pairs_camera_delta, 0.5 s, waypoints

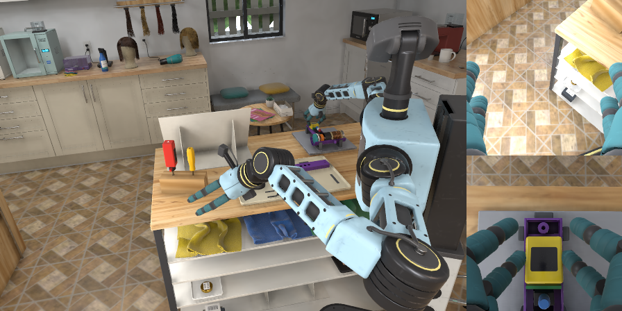R 429 -188 1828, -3 51 86, 98 -15 13, 45, tips 19 -31 131, 19 31 131, -19 24 133, -19 -25 133. L -48 93 862, -59 35 73, 61 -40 68, 112, tips 19 66 131, 19 -66 131, -19 -66 131, -19 66 131. Base. Camera 793, -6 -89 -46

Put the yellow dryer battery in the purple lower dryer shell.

R: position x=+0 y=-3 z=-2 rotation rx=+0.0 ry=+0.1 rz=-0.2 grip=-1 middle middle_x=+0 middle_y=-11 middle_z=-3 ring ring_x=+0 ring_y=+11 ring_z=-2 | L: position x=+0 y=+0 z=+0 rotation rx=+0.1 ry=+0.0 rz=+0.0 thumb thumb_x=+0 thumb_y=+0 thumb_z=+0 ring ring_x=+0 ring_y=+0 ring_z=+0
